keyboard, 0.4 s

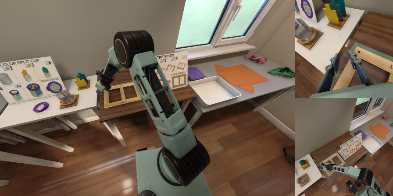R -384 580 558, -55 77 31, 50 1 87, 35. Base. Camera 642, 0 77 64, 100 0 0

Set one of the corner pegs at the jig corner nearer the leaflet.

B 11 4 0.1
